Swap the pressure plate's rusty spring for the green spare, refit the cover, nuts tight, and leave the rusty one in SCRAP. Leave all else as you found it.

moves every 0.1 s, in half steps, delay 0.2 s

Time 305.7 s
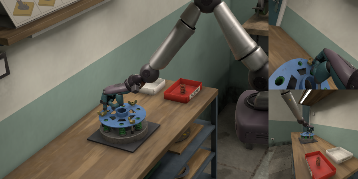C526 R453715643465594499408466520000t521544580i517551625m506544574r490540566l477538560e554611646

R449500530i500501500
R475498556i499503501
R515498561i499502501
R540498551i499502501
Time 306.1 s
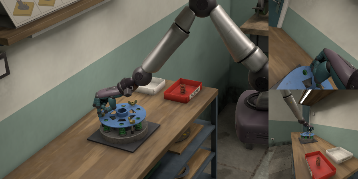C526 R444716638465594498408466518000t521544580i518546624m506544574r490540566l477538560e549613644

R543498534i499502501
R533498517
hold
Ri500499500
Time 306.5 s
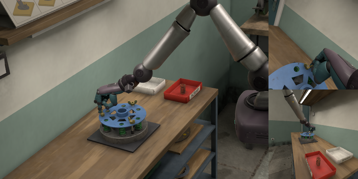C526 R447716646465594498408466519000t521544580i517551625m506544574r490540566l477538560e553613650

Ri500496499
Ri501494498
Ri501496499
R508498499i500496499
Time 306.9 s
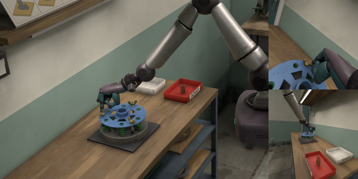C526 R449716647465594498408466519000t521544580i516553626m506544574r490540566l477538560e554613651

R510498497
R515496493i501494498
R515496491
R515496489i501494498
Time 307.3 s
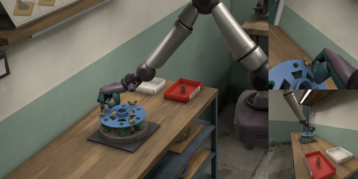C526 R449716647465594498408466519000t521544580i516552626m506544574r490540566l477538560e554613651

R513496487i501492497
R511496485i501491497
R511496485
R509496485i501493498
